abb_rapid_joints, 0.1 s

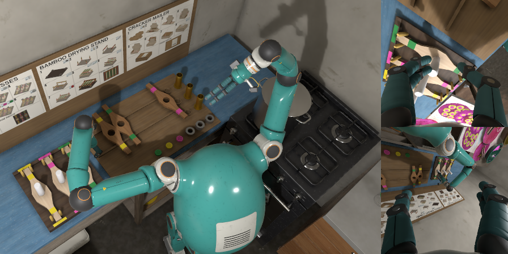R joints 169 53 -50 79 -37 93 154, 181 37 636, 0 67 -75, -64 58 51, 126, tips 0 -75 146, 12 74 147, -12 74 147. L joints 131 129 -100 119 -79 94 -113, 326 495 156, 0 2 -100, -64 -77 -2, 50, tips 0 34 145, 12 -33 146, -12 -33 147. Torso joints 397. Base. Camera -487 497 1600, 48 -28 -83, -32 -94 13
T_ROB_R: MoveAbsJ [169.3,52.6,-50.4,78.9,-36.6,93.0,154.1], vmax, fine, tool0;
T_ROB_R: g_MoveTo 126.1;
T_ROB_R: Set_thumb [0.0,-74.9,145.6];
T_ROB_R: Set_index [11.5,73.7,146.7];
T_ROB_R: Set_middle [-11.5,73.7,146.7];
T_ROB_L: MoveAbsJ [130.9,128.9,-99.8,119.4,-78.5,94.3,-112.8], vmax, fine, tool0;
T_ROB_L: g_MoveTo 49.9;
T_ROB_L: Set_thumb [0.0,34.2,145.2];
T_ROB_L: Set_index [11.5,-32.7,146.2];
T_ROB_L: Set_middle [-11.5,-33.0,146.6];
Set_torso [397.5];
Set_base [0.0,0.0,0.0];

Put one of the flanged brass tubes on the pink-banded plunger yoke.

T_ROB_R: MoveAbsJ [168.9,52.8,-50.4,79.3,-36.6,92.8,154.1], vmax, fine, tool0;
T_ROB_R: Set_index [11.5,73.6,146.8];
T_ROB_R: Set_middle [-11.5,73.6,146.8];
T_ROB_L: MoveAbsJ [133.1,123.1,-101.4,124.1,-76.9,91.9,-94.2], vmax, fine, tool0;
T_ROB_L: Set_thumb [0.0,34.5,145.3];
T_ROB_L: Set_index [11.5,-33.0,146.2];
T_ROB_L: Set_middle [-11.5,-33.3,146.6];
Set_torso [398.6];
